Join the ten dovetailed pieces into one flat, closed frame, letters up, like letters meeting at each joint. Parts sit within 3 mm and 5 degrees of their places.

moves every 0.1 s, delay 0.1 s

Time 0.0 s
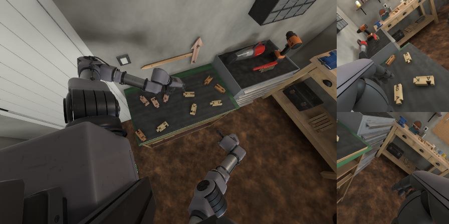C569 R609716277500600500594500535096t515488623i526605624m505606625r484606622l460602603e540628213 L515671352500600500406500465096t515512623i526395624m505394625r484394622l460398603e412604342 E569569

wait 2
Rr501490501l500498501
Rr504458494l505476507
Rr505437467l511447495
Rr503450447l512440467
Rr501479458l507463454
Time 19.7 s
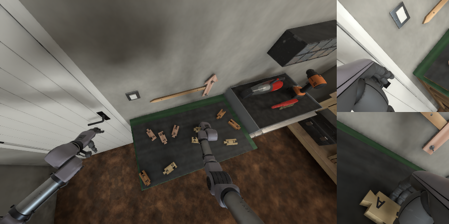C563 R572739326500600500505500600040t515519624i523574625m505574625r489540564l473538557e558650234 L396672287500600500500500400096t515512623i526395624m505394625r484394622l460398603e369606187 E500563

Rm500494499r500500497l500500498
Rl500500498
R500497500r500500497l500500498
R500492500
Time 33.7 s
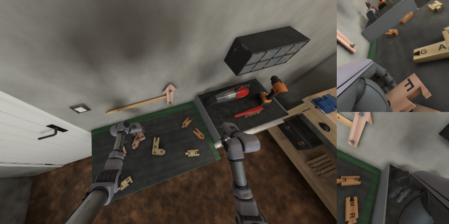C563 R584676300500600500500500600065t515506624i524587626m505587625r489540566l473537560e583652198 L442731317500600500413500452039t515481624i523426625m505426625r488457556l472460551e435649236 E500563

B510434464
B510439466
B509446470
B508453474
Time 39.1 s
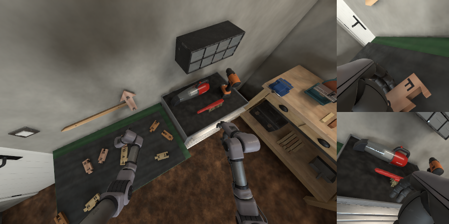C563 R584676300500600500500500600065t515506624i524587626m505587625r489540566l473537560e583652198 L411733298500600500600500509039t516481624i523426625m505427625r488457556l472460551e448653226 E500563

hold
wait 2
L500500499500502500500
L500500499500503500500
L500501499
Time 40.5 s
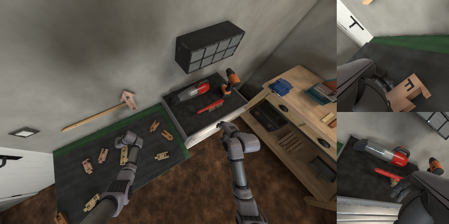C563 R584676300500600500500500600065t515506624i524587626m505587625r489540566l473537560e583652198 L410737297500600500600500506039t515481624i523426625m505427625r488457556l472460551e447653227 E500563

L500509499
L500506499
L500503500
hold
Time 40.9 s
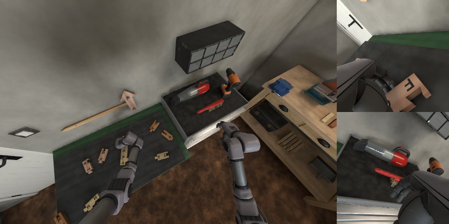C563 R584676300500600500500500600065t515506624i524587626m505587625r489540566l473537560e583652198 L411739297500600500600500506039t515481624i523426625m505427625r488457556l472460551e447652228 E500563

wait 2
Lt500494499i500503500m500503499
Lt499500500i500501500m500501500
L500499500t500501500i500499500m500499500
L500497500
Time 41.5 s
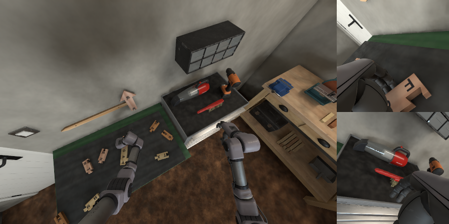C563 R584676300500600500500500600065t515506624i524587626m505587625r489540566l473537560e583652198 L411739297500600500600500506042t515483624i523426625m505426625r488457556l472460551e447652228 E500563

L500490499t501500500i500498500m500499500
L499482499t500501500m500499500
L492476495t500505500i500495500m500495500
L484474491t500508500i501492500m500491500r500502505l500501504
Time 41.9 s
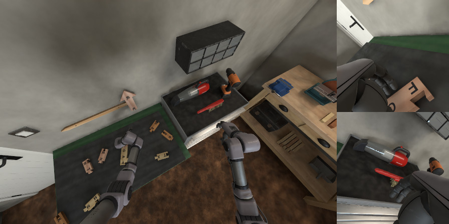C563 R584676300500600500500500600065t515506624i524587626m505587625r489540566l473537560e583652198 L410733297500600500600500506046t515484624i523423625m505424625r488457556l472460551e447654223 E500563

L477485485t500509500i501490500m500489500r500501505l500501505
L475497484r500500506l500501505
L479504487500499500500r500501506l500501504
L485503491m500499500l500501504
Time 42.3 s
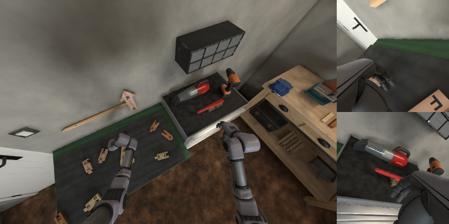C563 R584676300500600500500500600065t515506624i524587626m505587625r489540566l473537560e583652198 L400729291500600500600500507065t515493624i524413625m505413625r489459563l473462557e441655217 E500563

Lr500501503
L498500498
hold
hold
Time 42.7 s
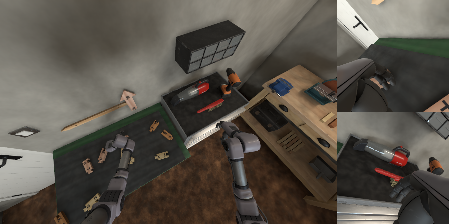C563 R584676300500600500500500600065t515506624i524587626m505587625r489540566l473537560e583652198 L399730290500600500600500507065t515493624i524413625m505413625r489460566l473462559e440655216 E500563

hold
B500502506
B499505516
L499500500 B499508528
B499511540
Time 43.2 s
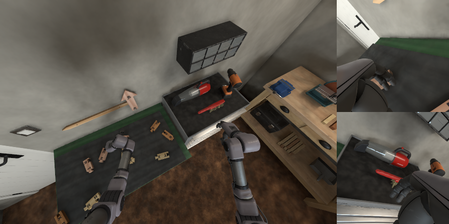C563 R584676300500600500500500600065t515506624i524587626m505587625r489540566l473537560e582652199 L399730290500600500600500507065t515493624i524413625m505413625r489460566l473462559e439655215 E500563

B498514551
B497516560
B497518569
B497520575
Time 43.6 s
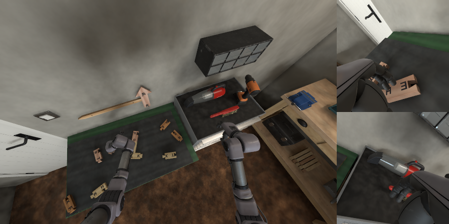C563 R584676300500600500500500600065t515506624i524587626m505587625r489540566l473537560e582652201 L399730290500600500600500507065t515493624i524413625m505413625r489460566l473462559e438655214 E500563

B497521578
B496522582
B496522584
B496522584
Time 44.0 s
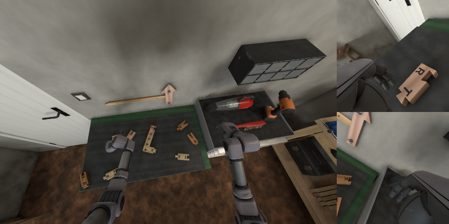C563 R584676300500600500500500600065t515506624i524587626m505587625r489540566l473537560e581652201 L399730290500600500600500507065t515493624i524413625m505413625r489460566l473462559e438655214 E500563

B496521581
B496520576
B497518569
B498516561
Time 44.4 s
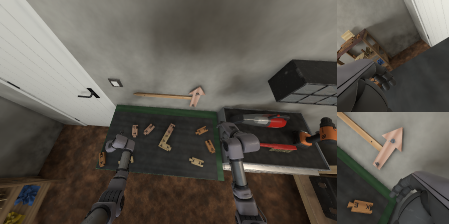C563 R584676300500600500500500600065t515506624i524587626m505587625r489540566l473537560e582652200 L398730290500600500600500507065t515493624i524413625m505413625r489460566l473462559e438655214 E500563

B498514553
B498512542
B499509531
B500505519
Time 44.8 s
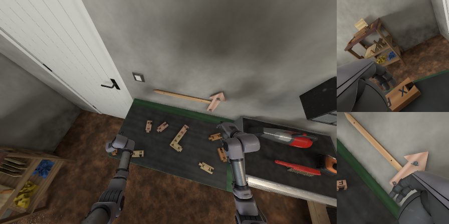C563 R584676300500600500500500600065t515506624i524587626m505587625r489540566l473537560e582652199 L398730290500600500600500507065t515493624i524413625m505413625r489460566l473462559e439655215 E500563

hold
hold
hold
hold
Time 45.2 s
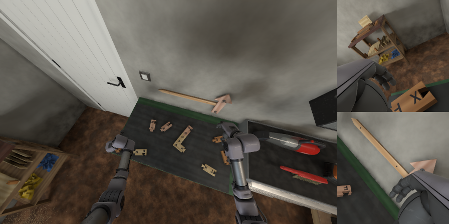C563 R584676300500600500500500600065t515506624i524587626m505587625r489540566l473537560e583652198 L399730290500600500600500507065t515493624i524413625m505413625r489460566l473462559e440655216 E500563

hold
hold
L500508500t500498500i500502500m500502500
L499515499t500494500i500505500m500506500
L499519499t500491500i499508500m500509500
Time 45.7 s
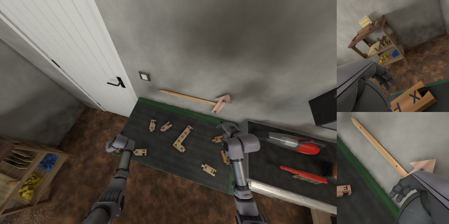C563 R584676300500600500500500600065t515506624i524587626m505587625r489540566l473537560e583652198 L399732290500600500600500507063t515492624i524414625m505414625r489460566l473462559e440655217 E500563

L499518499t500489500i499510500m500510500
L500515500t500499500i500501500m500501500
L501511500t500495500i500502500m500502500r500500499l500500499
L501506500t500501500i500502500m500502500r500500501l500501500
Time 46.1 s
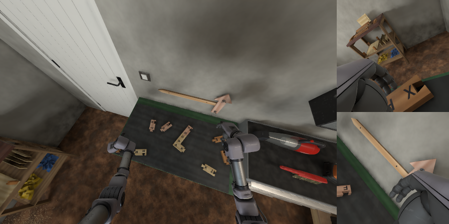C563 R584676300500600500500500600065t515506624i524587626m505587625r489540566l473537560e583652198 L398739290500600500600500507047t515484624i523422626m505422625r489460566l473462559e440654220 E500563

L500502500t500496500i500505500m500505500
Lt500499500i500501500m500501500r500500501l500500501
Lt500493499i500502499m500502499r500500499l500499499
Lt500489498i500504499m500504498r500500497l500500498
Lt501489498i500505499m500505498l500500497
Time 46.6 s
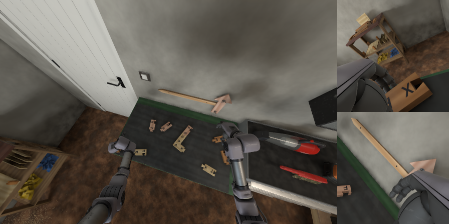C563 R584676300500600500500500600065t515506624i524587626m505587625r489540566l473537560e583652198 L398740290500600500600500507041t515481624i523425625m505425625r489460566l473462559e440654220 E500563

Lt501489499i500506500m500506499r500500497
Lr500500497l500500498
L500496501r500500497l500500498
L500492501t501490498r500500497l500500498
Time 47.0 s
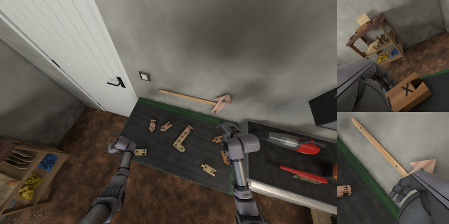C563 R584676300500600500500500600065t515506624i524587626m505587625r489540566l473537560e583652198 L398740290500600500600500507040t515480625i523425626m505425625r489460562l473462556e440654220 E500563

L500486500
L500483499r500499497l500499498
L500483499
L500486500
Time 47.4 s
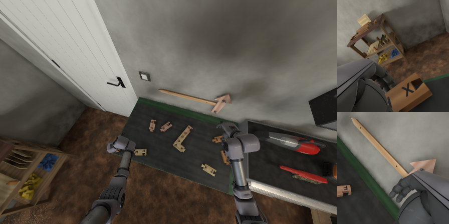C563 R584676300500600500500500600065t515506624i524587626m505587625r489540566l473537560e583652198 L398734289500600500600500507040t515480624i523425626m505426625r488459558l473462553e440655217 E500563

L500492500r500499498l500499498
L500497500
hold
hold
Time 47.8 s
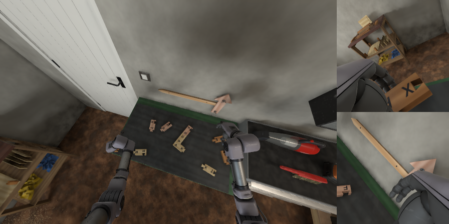C563 R584676300500600500500500600065t515506624i524587626m505587625r489540566l473537560e583652198 L398731290500600500600500507040t515480624i523425626m505426625r488458556l472461551e440655216 E500563

hold
L498494496t501492499i500504499m500504499r500499500l500499500
L497487491t500497500i500501500m500501500
L495481486t500501500i500499500m500499500r500501500l500501500
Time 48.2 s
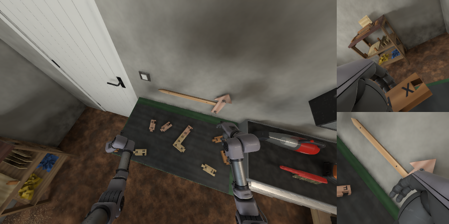C563 R584676300500600500500500600065t515506624i524587626m505587625r489540566l473537560e583652198 L398728288500600500600500507040t515481624i523425626m505425625r488457556l472460551e439655213 E500563

L495480485r500501500l500501500
L496483487t500501500i500499500m500499500
L498488491i500499500m500499500
L499494496t500504500i500496500m500496500r500501504l500501503
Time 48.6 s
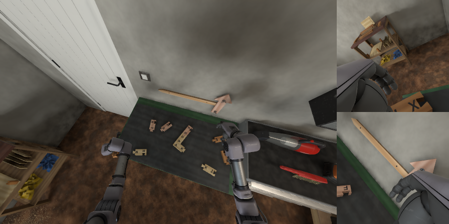C563 R584676300500600500500500600065t515506624i524587626m505587625r489540566l473537560e583652198 L396721283500600500600500507043t515482624i523424626m505424625r488458556l473461551e437656206 E500563

Lt500507500i501493500m500493500r500501505l500501505
Lt500510500i501491500m500490500r500502506l500500506
Lt500508500i501492500r500501506l500500505
Li500496500
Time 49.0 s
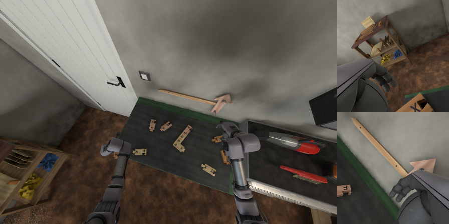C563 R584676300500600500500500600065t515506624i524587626m505587625r489540566l473537560e583652198 L396721283500600500600500507062t515491625i524415626m505414625r489460563l473462558e437656205 E500563

Ll500501502
L501504498r500500501
L502510495500499500500r500500501
L503517491500498500500
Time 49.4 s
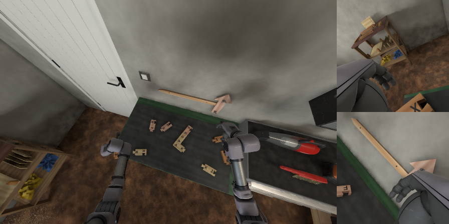C563 R584676300500600500500500600065t515506624i524587626m505587625r489540566l473537560e583652198 L396723282500600500600500508065t515493624i524413626m505413625r489460565l473463559e437656205 E500563

L504520490500497500500
L504519491500497500500
L503514493500497500500
L502509496
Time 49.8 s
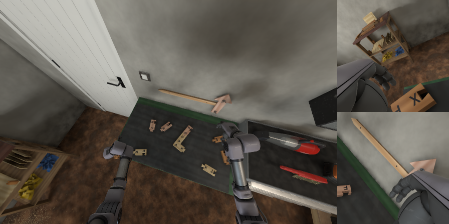C563 R584676300500600500500500600065t515506624i524587626m505587625r489540566l473537560e583652198 L398730278500600500599500512065t515493624i524413626m505413625r489460566l473463560e439656205 E500563

hold
hold
hold
L499507500t500497500i500502500m500503500
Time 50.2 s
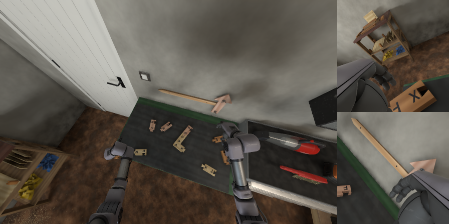C563 R584676300500600500500500600065t515506624i524587626m505587625r489540566l473537560e583652198 L398731278500600500599500512065t515493624i524413626m505413625r489460566l473463560e439656205 E500563

L499513500t500493500i499506500m500507500
L499516500t500490500i499509500m500510500
L500516500t500489500i499510500m500511500
L500513500t500496500i500505500m500505500
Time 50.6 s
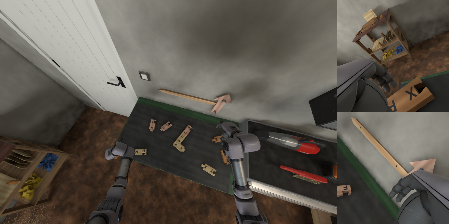C563 R584676300500600500500500600065t515506624i524587626m505587625r489540566l473537560e583652198 L398737278500600500599500512046t515484625i523422626m505423625r489460566l473463560e439656208 E500563

L500509500t500497500i500505500m500504500
L500505500t500499500i500502500m500501500
Lt501495499i500504499m500503499r500500499l500500499
Lt501490498i500505498m500505498r500500497l500500497
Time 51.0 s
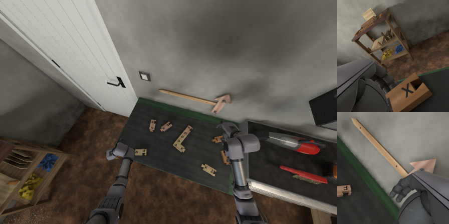C563 R584676300500600500500500600065t515506624i524587626m505587625r489540566l473537560e583652198 L398739278500600500599500512041t515482625i523426626m505426625r489460566l473463559e439656209 E500563

Lt501490498i500505499
Lt501488498i500506499m500506499r500500497l500500497
Lr500500497l500500498
Lt500489498l500500498
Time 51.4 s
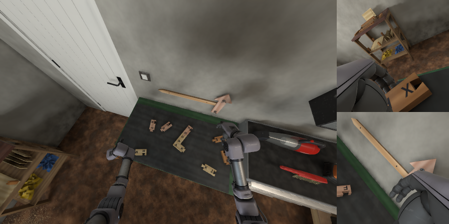C563 R584676300500600500500500600065t515506624i524587626m505587625r489540566l473537560e583652198 L398739278500600500599500512040t515481624i523426625m505427625r489460562l473463556e439656209 E500563

L500499500r500500497l500500498
L500496500
L500493500r500499497l500499498
L500487500
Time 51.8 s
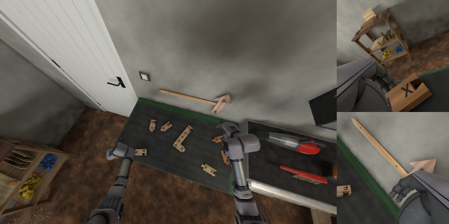C563 R584676300500600500500500600065t515506624i524587626m505587625r489540566l473537560e583652198 L398738278500600500599500512040t514481624i523426625m505427625r489460558l473462553e439656208 E500563

L500482500
L500482500r500499499l500499499
L500486500
L500492499
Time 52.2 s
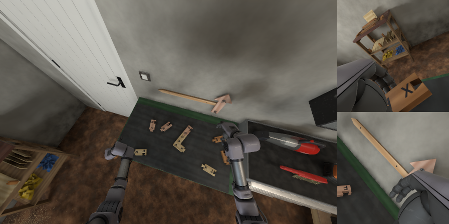C563 R584676300500600500500500600065t515506624i524587626m505587625r489540566l473537560e583652198 L398731278500600500599500512040t514481624i523426625m505427625r488458557l473461552e439656205 E500563

Lt501489498r500499499l500499499
hold
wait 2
L504494499t501492499i500505500m500504499
L509487498t500497500i500502500m500502500
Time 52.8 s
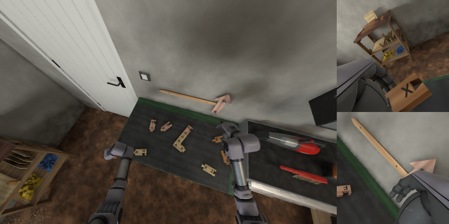C563 R584676300500600500500500600065t515506624i524587626m505587625r489540566l473537560e583652198 L398731278500600500599500512040t514481624i523426625m505427625r488458556l472460551e439656204 E500563

L514482496t500501500i500499500m500499500
L515480495
L512484496i500499500m500499500
L509488498t500501500i500499500m500499500
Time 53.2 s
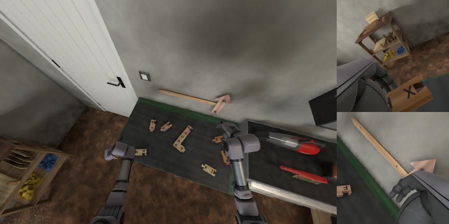C563 R584676300500600500500500600065t515506624i524587626m505587625r489540566l473537560e583652198 L403723276500600500599500512042t514483624i523425625m505425625r488458556l472460551e443656200 E500563

Lt500504500i500496500m500495500r500501504l500501503
L501498499t500507500i501492500m500492500r500502506l501502505
Lt501510500i501490500m500490500r500502507l501502506
L500500500i501492500m500492500r500501505l500501505
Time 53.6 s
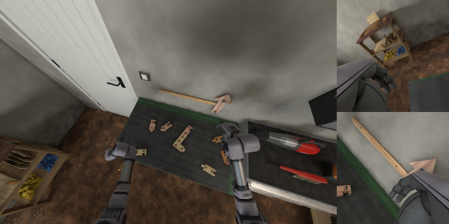C563 R584676300500600500500500600065t515506624i524587626m505587625r489540566l473537560e583652198 L405721276500600500599500512053t514487624i524419625m505419625r489459561l473462555e444656199 E500563

Lr500500504
Ll500500502
hold
L501500501
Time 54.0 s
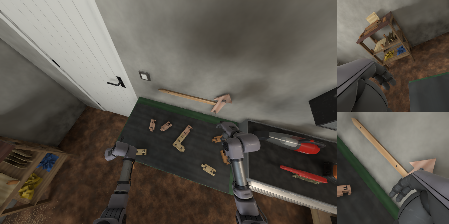C563 R584676300500600500500500600065t515506624i524587626m505587625r489540566l473537560e583652198 L405721276500600500599500512065t515494624i524413625m505413625r489460565l473462559e444656200 E500563

hold
hold
hold
hold
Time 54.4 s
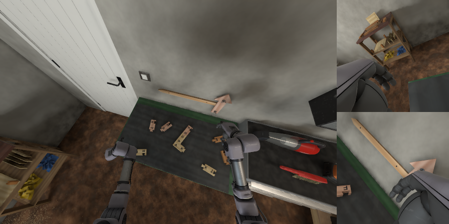C563 R584676300500600500500500600065t515506624i524587626m505587625r489540566l473537560e583652198 L405721276500600500599500512066t515494624i524413625m505413625r489460566l473462559e444656200 E500563

hold
hold
hold
hold
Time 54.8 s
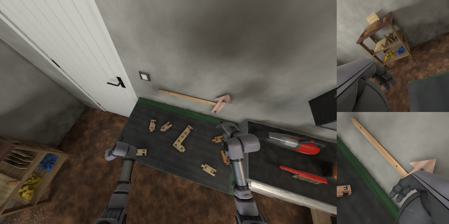C563 R584676300500600500500500600065t515506624i524587626m505587625r489540566l473537560e583652198 L405721276500600500599500512066t515494624i524413625m505413625r489460566l473462559e444656200 E500563

hold
hold
hold
hold
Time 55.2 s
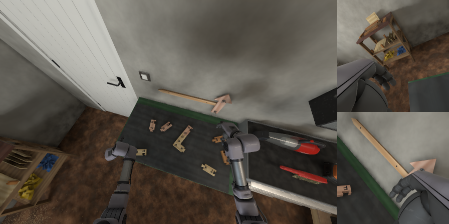C563 R584676300500600500500500600065t515506624i524587626m505587625r489540566l473537560e583652198 L405721276500600500599500512066t515494624i524413625m505413625r489460566l473462559e444656200 E500563

hold
hold
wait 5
L499500499
hold
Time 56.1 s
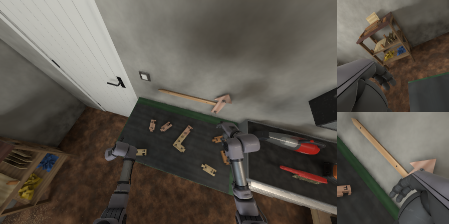C563 R584676300500600500500500600065t515506624i524587626m505587625r489540566l473537560e583652198 L405721276500600500599500512066t515494624i524413625m505413625r489460566l473462559e444656200 E500563

hold
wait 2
B498503499
B495509497
B490516494
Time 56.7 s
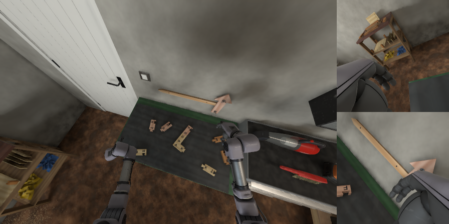C563 R584676300500600500500500600065t515506624i524587626m505587625r489540566l473537560e582652198 L405721276500600500599500512066t515494624i524413625m505413625r489460566l473462559e443656199 E500563

B486523492
B482529490
B479535488
B476541486
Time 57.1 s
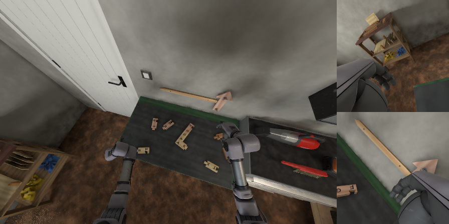C563 R584676300500600500500500600065t515506624i524587626m505587625r489540566l473537560e581652197 L405721276500600500599500512066t515494624i524413625m505413625r489460566l473462559e442656199 E500563

B473547485
B470551483
B468556481
B466559480
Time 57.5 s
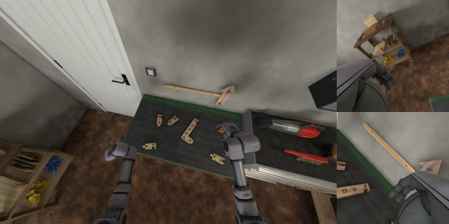C563 R584676300500600500500500600065t515506624i524587626m505587625r489540566l473537560e580652196 L405721276500600500599500512066t515494624i524413625m505413625r489460566l473462559e441656198 E500563

B465561480
B462564479
B462565478
B463565478
